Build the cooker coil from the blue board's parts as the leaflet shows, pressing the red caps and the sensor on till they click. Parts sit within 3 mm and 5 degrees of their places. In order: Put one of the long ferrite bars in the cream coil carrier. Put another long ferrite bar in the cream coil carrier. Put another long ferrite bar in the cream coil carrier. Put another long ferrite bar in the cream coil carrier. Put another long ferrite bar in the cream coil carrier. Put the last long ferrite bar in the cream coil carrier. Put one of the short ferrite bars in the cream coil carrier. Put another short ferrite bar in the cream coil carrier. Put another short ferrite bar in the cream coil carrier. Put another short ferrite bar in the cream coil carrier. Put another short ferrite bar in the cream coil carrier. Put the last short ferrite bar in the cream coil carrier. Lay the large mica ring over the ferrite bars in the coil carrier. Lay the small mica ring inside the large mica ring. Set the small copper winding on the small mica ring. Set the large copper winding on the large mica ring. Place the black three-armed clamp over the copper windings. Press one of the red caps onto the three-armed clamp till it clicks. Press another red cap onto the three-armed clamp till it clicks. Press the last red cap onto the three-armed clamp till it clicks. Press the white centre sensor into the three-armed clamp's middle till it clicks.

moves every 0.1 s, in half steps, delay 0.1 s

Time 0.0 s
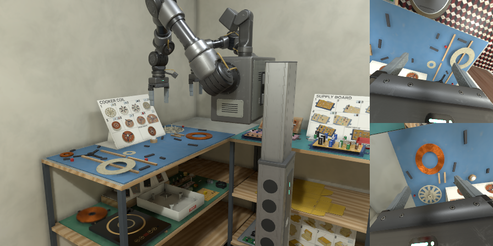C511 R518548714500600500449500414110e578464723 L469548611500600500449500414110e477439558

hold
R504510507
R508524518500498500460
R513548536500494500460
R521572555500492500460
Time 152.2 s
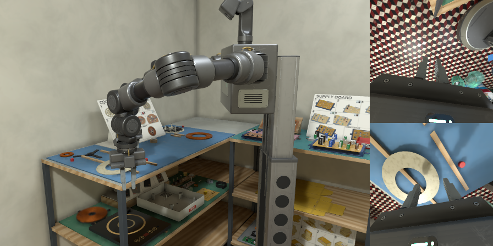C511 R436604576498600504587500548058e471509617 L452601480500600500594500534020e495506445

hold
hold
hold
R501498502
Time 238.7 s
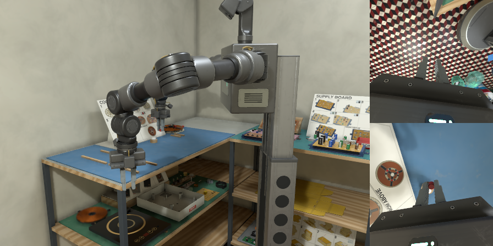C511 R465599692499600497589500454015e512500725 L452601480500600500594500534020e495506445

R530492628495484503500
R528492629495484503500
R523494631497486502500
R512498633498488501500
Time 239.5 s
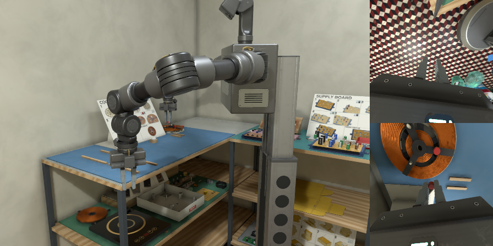C511 R471598742498600493595500469015e525501732 L453601480500600500594500534020e495506445

R471528539510502497500e448530472
R487526514
R496518505
R500510500
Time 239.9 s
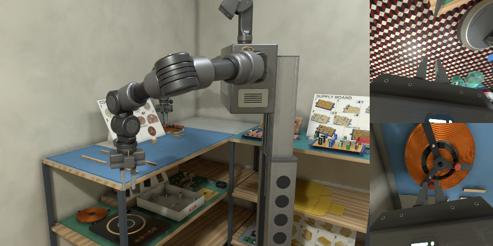C511 R465602753500600500595500468015e514507726 L452601480500600500594500534020e495506445

R499506498
hold
hold
hold
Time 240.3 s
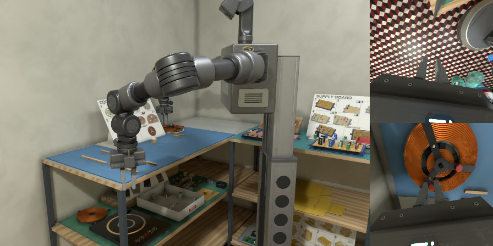C511 R464604753500600500595500468015e514507726 L452601480500600500594500534020e495506445

hold
R502500503
R502502508
R503502510
R503502510
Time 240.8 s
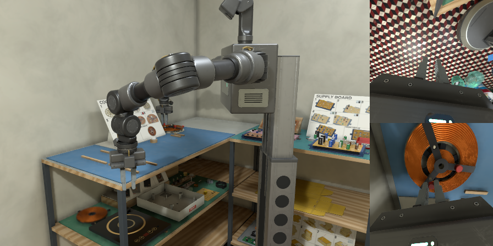C511 R465604753500600500595500469015e513507726 L452601480500600500594500534020e495506445

R501504506
R502508503
R500510500
R500510500
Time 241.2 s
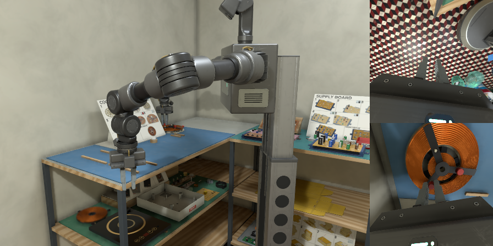C511 R465605755500600500595500468015e513509725 L452601480500600500594500534020e495506445

R500510500
R500512500
R500514500
hold
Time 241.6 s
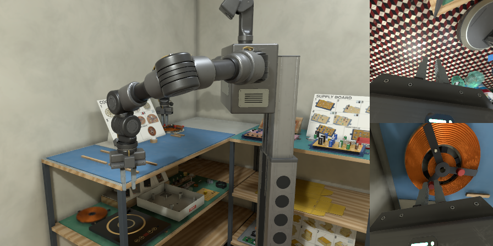C511 R465606755500600500595500468015e512509725 L453601480500600500594500534020e495506445

R501516502
R502516503
R502516503
hold
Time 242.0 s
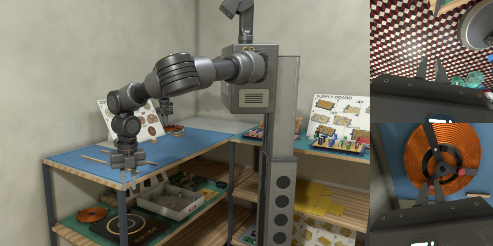C511 R465607754500600500595500469015e512510725 L453602480500600500594500534020e495506445

hold
hold
hold
R500508500
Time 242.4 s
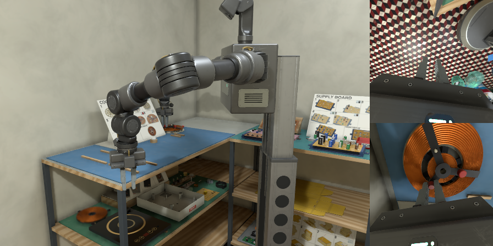C511 R465608755500600500595500468015e512510725 L452601480500600500594500534020e495506445

R500514500
R500520500
R500522500
R500522500
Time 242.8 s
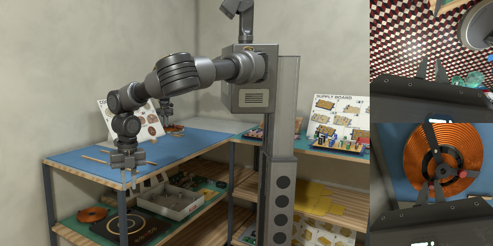C511 R465608755500600500595501468015e512511725 L453601480500600500594500534020e495506445

hold
hold
R499510498
R499502498
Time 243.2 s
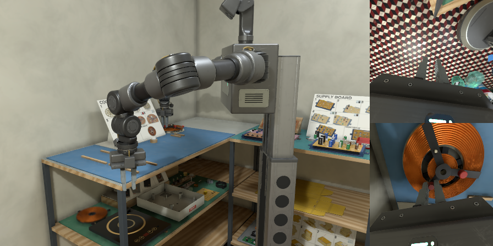C511 R465609755500600501595500468015e511511724 L453602480500600500594500534020e495506445

R499500498
R499498498
hold
R499496498
hold
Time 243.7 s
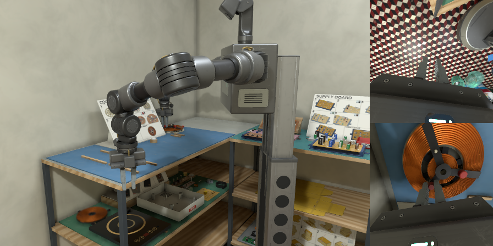C511 R465609755500600500595500468015e512511725 L452601480500600500594500534020e495506445

hold
R500500500
hold
hold
hold
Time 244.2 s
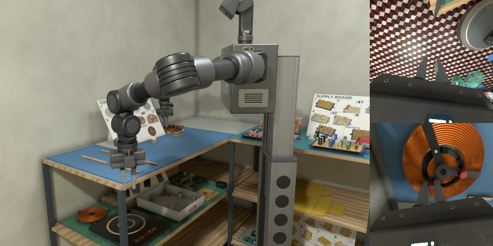C511 R465609755500600500595500468015e512511725 L452601480500600500594500534020e495506445

R500500500500500500511
hold
hold
R502500499
R503492501
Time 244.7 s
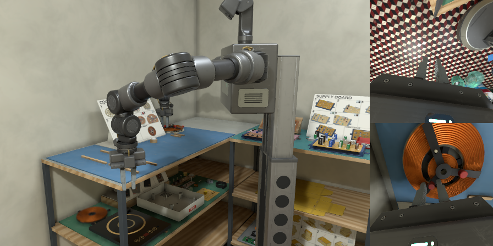C511 R465609755500600500595500468026e512511725 L452601480500600500594500534020e495506445

R504474503
R518462515502502499510
R548464542508508498500
R580476565513516495500
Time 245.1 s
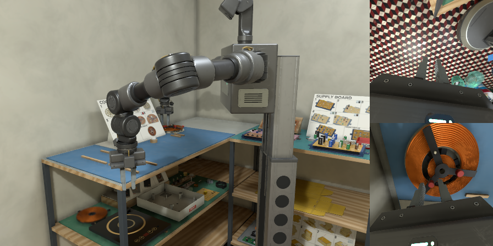C511 R467603757501600501595500467036e517507728 L452601480500600500594500534020e495506445

R598486581517522493500
R599494582518522492500
R594500578516520491500
R579510564512516493500
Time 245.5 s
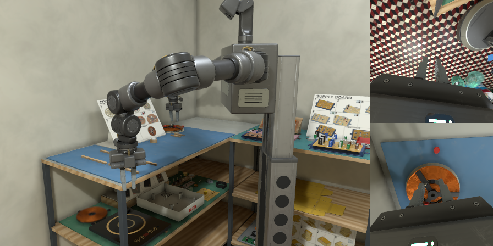C511 R487601773506599512589500454036e529506733 L453601480500600500594500534020e495506445

R548524542509510495500
R524532523
R508526510
R502516503
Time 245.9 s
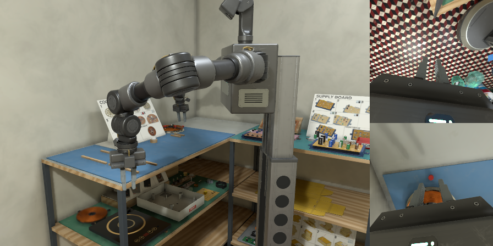C511 R496606781510598516586500449036e530509733 L452601480500600500594500534020e495506445

hold
R499502498
hold
hold
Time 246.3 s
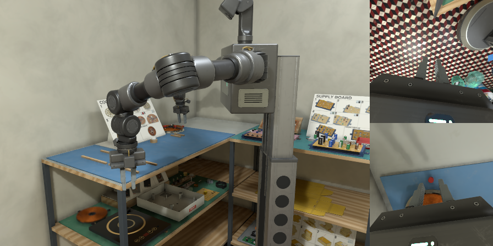C511 R496607781510598516586500449036e529510733 L452601480500600500594500534020e495506445

R503514505
R505526509
R505528509
R502524503
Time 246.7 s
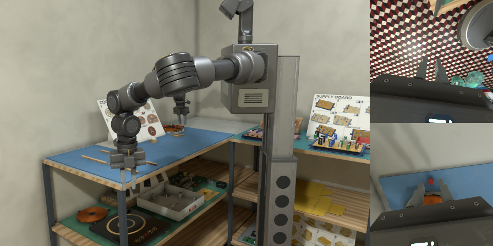C511 R497610782510598516586500449036e528511733 L452601480500600500594500534020e495506445

R500518500
R499514498
R500508500
R501506502500500500471
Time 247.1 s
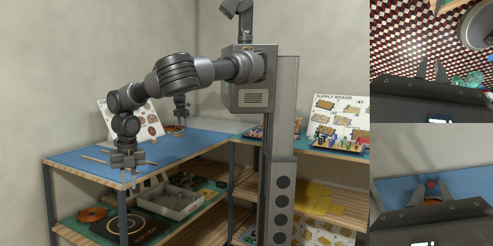C511 R497614782510598516586500449036e526514732 L452601480500600500594500534020e495506445

hold
R500500500
hold
hold
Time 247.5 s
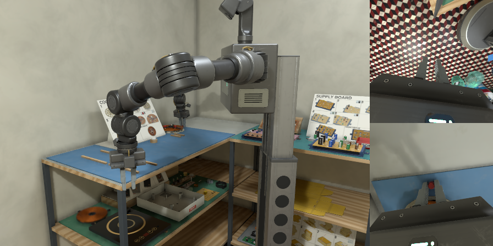C511 R497615783510598516586500449015e526515731 L452601480500600500594500534020e495506445

hold
R499496498
R497478495
R491454489500498500500
R471434473500482500500
